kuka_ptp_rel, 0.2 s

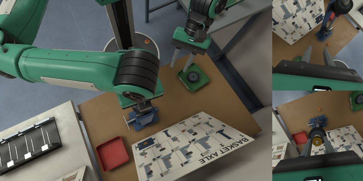R joints 95 25 -82 82 -87 101 -121, 655 -104 361, 0 -2 -100, 2 100 -2, 37. L joints 83 42 -76 119 -108 72 32, 572 75 323, 39 -38 -84, -70 -71 0, 37. Torso joints 626. Base. Camera 757 -125 812, -30 4 -95, 34 94 -7

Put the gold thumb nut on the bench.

R: PTP_REL {A1 0.17, A2 -0.02, A3 -0.21, A4 -0.06, A5 0.06, A6 -0.01, A7 22.37}
